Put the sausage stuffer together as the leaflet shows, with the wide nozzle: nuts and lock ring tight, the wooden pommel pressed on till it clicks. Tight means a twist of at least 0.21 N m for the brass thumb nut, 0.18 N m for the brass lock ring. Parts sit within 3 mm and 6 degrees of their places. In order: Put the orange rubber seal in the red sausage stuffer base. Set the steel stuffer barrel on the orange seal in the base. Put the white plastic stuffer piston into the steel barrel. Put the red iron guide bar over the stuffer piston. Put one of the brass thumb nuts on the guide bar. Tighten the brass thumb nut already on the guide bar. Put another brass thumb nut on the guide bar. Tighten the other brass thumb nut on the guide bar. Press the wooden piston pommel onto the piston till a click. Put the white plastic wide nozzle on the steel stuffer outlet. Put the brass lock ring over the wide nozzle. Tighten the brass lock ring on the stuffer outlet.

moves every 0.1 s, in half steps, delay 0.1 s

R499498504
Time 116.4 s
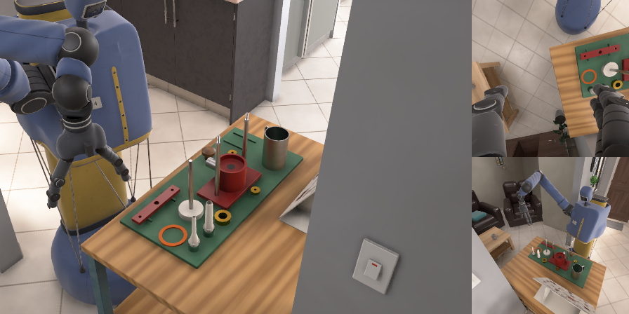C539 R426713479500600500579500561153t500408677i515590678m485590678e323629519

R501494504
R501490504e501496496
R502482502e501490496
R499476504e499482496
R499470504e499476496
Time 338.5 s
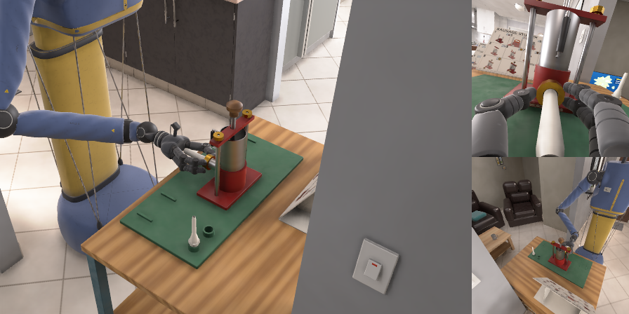C539 R494773578582499443443487419052t500461677i515535678m485536678e331740584

Rt500494500i500507500
Rt500498500
Rm500502500
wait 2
R495496507502500498500t500492500i500509500m500509500
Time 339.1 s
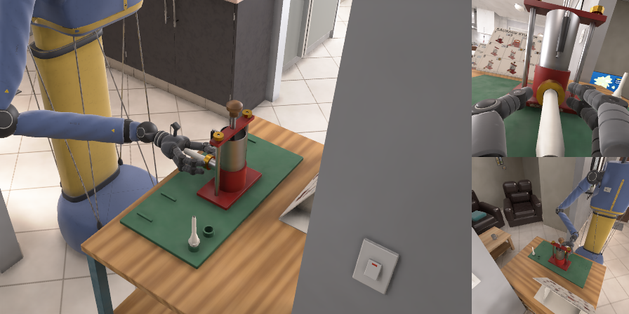C539 R494773578582499443443487419064t500456677i515542678m485542678e331740584

R488496512505500497500t500487500i500514500m500513500
R479494516507500493500i500512500e486496499
R471490523510500492500
R462478527512500492500
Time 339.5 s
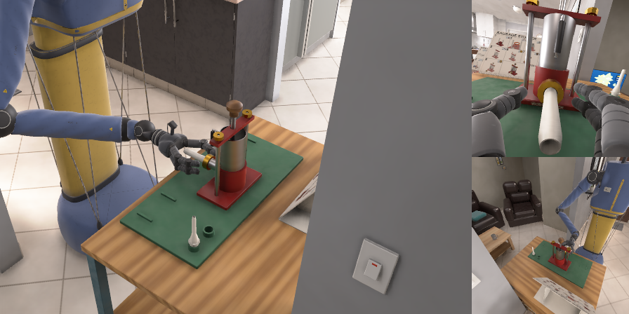C539 R490772581582499443443494418088t500444677i515555678m485554678e328740584

R456466530509500494500
R454448528505500495500m500501500e463484491
R454438528503500496500e464480487
R454430526e464478487
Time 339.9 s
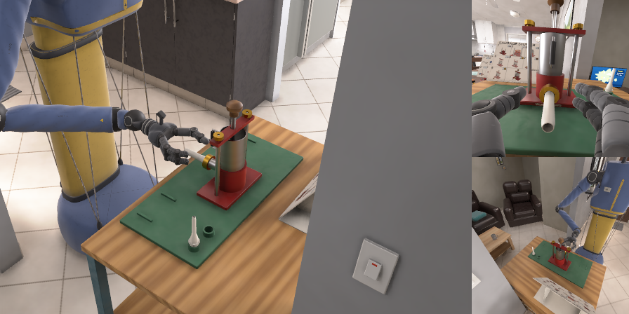C539 R480763587582499443443501418090t500443677i515555678m485555678e320737583

R456428526e466480487
R461436521e471482490
R470448519
R479460514
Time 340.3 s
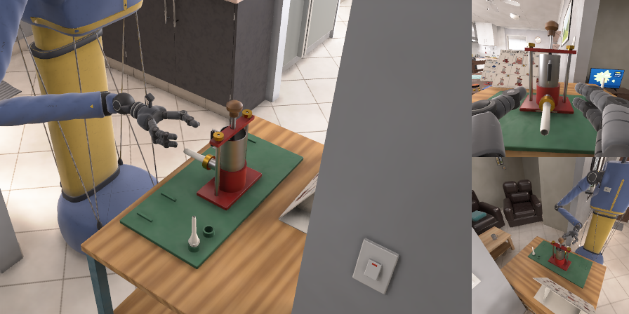C539 R472750591582500443443501418090t500443677i515555678m485555678e313734581

R486474510e478498508
R493486507
hold
hold
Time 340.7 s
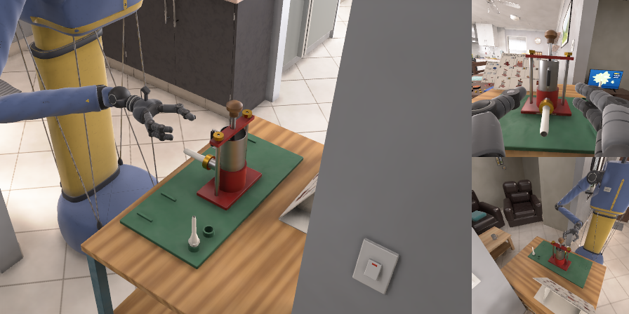C539 R470747592582499443443501418090t500443677i515555678m485555678e311734583

hold
hold
hold
hold
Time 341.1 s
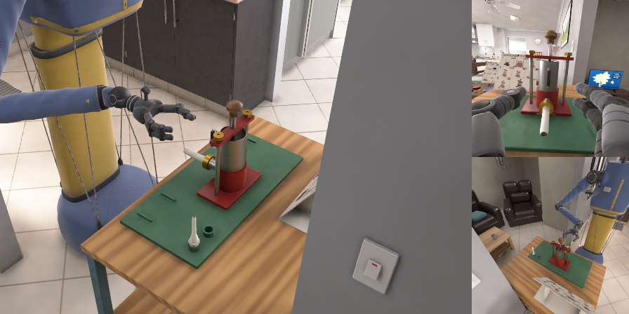C539 R470747592582499443443501418090t500443677i515555678m485555678e311734583

hold
hold
hold
hold
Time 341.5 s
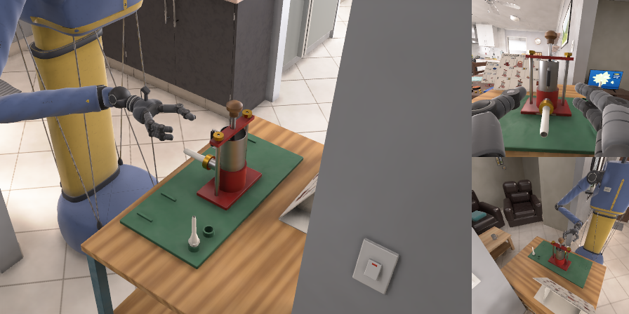C539 R470747592582499443443501418090t500443677i515555678m485555678e311734583

done
